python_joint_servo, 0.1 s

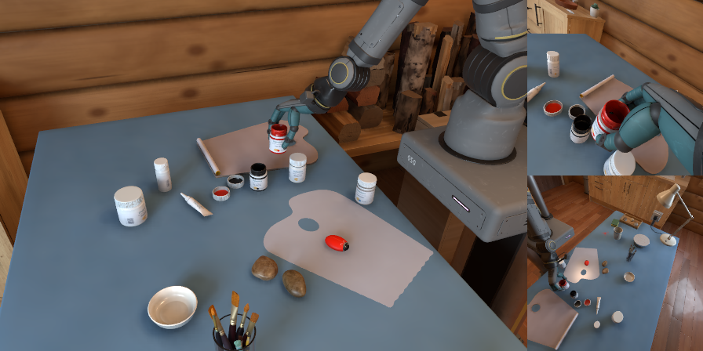R joints 9 15 -15 137 48 -17 9, 429 -186 872, 39 11 -91, 28 -96 0, 32, tips 13 15 104, 17 59 105, 3 59 105. Torso joints 530. Camera 714 580 1346, -25 -78 -57, -95 31 0
arm.servo_j([0.149, 0.264, -0.258, 2.386, 0.835, -0.295, 0.164])
arm.gripper.move(0.032)
arm.move_thumb(0.013, 0.015, 0.104)
arm.move_index(0.017, 0.059, 0.105)
arm.move_middle(0.003, 0.059, 0.105)
torso.move(0.530)

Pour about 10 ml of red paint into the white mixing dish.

arm.servo_j([0.117, 0.286, -0.238, 2.352, 0.845, -0.285, 0.147])
arm.gripper.move(0.017)
arm.move_thumb(0.014, 0.027, 0.103)
arm.move_index(0.017, 0.051, 0.104)
arm.move_middle(0.003, 0.055, 0.104)
